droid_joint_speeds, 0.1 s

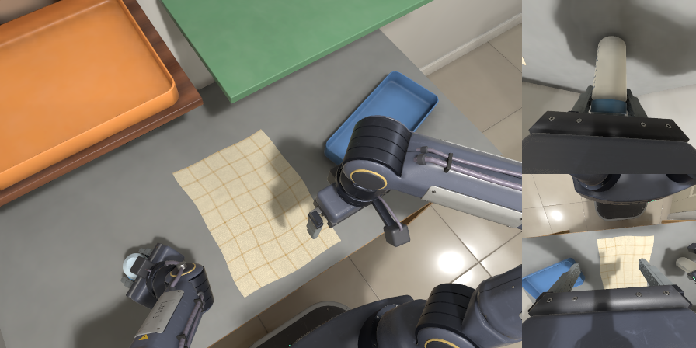R joints -21 0 14 104 -16 87 38, 310 -127 275, 0 0 -100, 0 100 0, 110. L joints -16 23 -4 128 -101 45 127, 471 241 94, 60 38 -71, -54 84 0, 55. Torso joints 406. Base. Camera 195 101 916, 36 -21 -91, -52 -85 -1

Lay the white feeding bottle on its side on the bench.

[0.13, -0.03, -0.12, 0.21, 0.15, -0.27, 0.41, 0.05, -0.02, -0.42, 0.15, -0.38, 1.58, -0.26, -1.26, 0.64, 0.001, 0.000, 0.000, 0.00]
